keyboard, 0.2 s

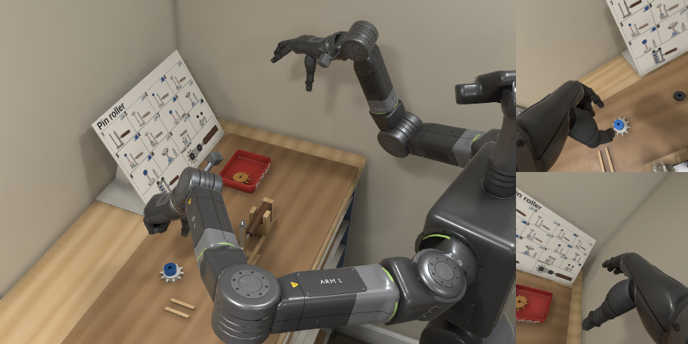R 97 769 1322, -30 92 24, -72 -38 57, 96, tips 15 -12 123, 21 106 124, 4 106 125, -13 107 122, -28 104 102. L -179 931 921, 7 99 14, 92 -1 -39, 28, tips 15 -17 124, 15 -76 125, 6 -44 74, -10 -40 66, -21 -39 60. Base. Camera 1100, 1 64 77, 100 -1 0

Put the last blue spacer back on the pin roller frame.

L> a12 f41
